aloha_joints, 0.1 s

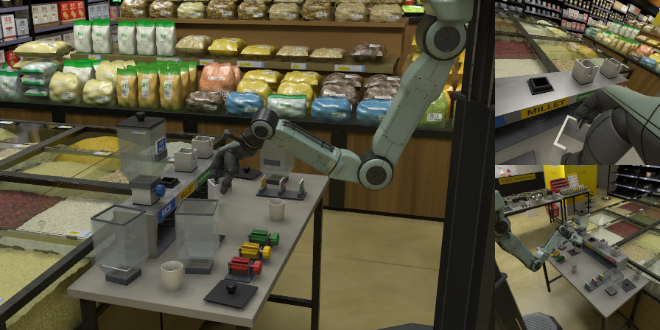R joints 18 17 103 -26 -88 66, 634 -260 869, 33 4 -94, 10 -100 0, 50, tips 20 20 149, 31 89 150, 9 89 150, -14 50 70. Torso joints 603. Base. Camera 1031 1436 1512, -26 -91 -32, -96 28 -1
[0.319, 0.301, 1.795, -0.454, -1.528, 1.156, 0.43, 0.020, 0.020, 0.149, 0.031, 0.089, 0.150, 0.009, 0.089, 0.150, -0.014, 0.050, 0.070, 0.603, 0.000, 0.000, 0.000]

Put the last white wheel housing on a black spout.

[0.380, 0.379, 1.771, -0.327, -1.502, 0.962, 0.31, 0.022, 0.047, 0.143, 0.030, 0.075, 0.147, 0.008, 0.075, 0.146, -0.014, 0.050, 0.068, 0.604, 0.000, 0.000, 0.000]
